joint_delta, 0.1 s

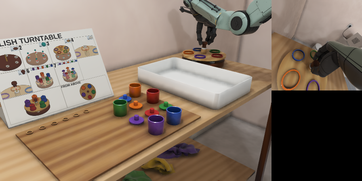R joints 13 42 67 -39 -110 82, 674 -264 931, -2 1 -100, -32 -95 -1, 27, tips 20 31 149, 31 77 150, 8 78 150, -14 52 67. Torso joints 645. Base. Camera -123 1044 1245, 67 -64 -38, -69 -72 -1

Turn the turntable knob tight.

R500500500501501499501t500501500i500501500m500502500r500500500
